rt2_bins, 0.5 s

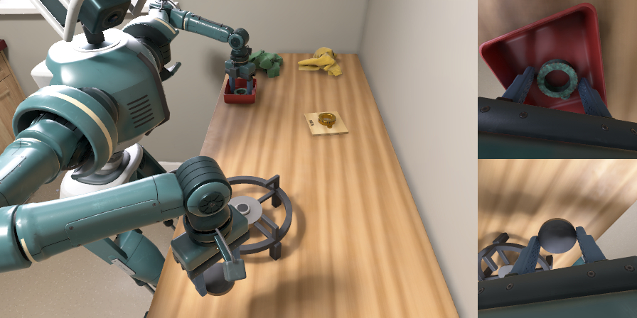R 377 -372 147, 0 0 -100, -63 -77 0, 57. L 247 496 20, 0 0 -100, 90 -44 0, 70. Base. Camera 494 -667 653, -18 75 -63, 98 19 -4

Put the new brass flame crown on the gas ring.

0 128 128 128 128 128 128 162 139 123 168 128 128 128 93 128 128 128
